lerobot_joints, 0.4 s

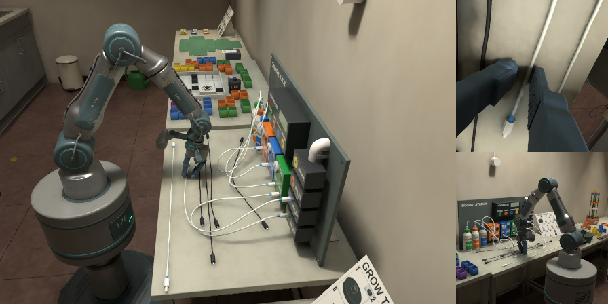R joints -32 26 122 4 47 -83, 346 210 19, -26 -10 -96, -89 -35 28, 20. Torso joints 85. Base. Camera 821 -759 849, -24 79 -56, 96 30 1
{"j1.pos": -31.6, "j2.pos": 26.2, "j3.pos": 122.3, "j4.pos": 4.2, "j5.pos": 47.4, "j6.pos": -83.0, "grip.pos": 22, "t1.pos": 84.9, "forward.pos": 0.0, "left.pos": 0.0, "turn_left.pos": 0.0}

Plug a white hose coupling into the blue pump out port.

{"j1.pos": -35.0, "j2.pos": 24.1, "j3.pos": 118.8, "j4.pos": 5.2, "j5.pos": 53.3, "j6.pos": -79.9, "grip.pos": 38, "t1.pos": 84.9, "forward.pos": 0.1, "left.pos": 0.0, "turn_left.pos": 0.0}
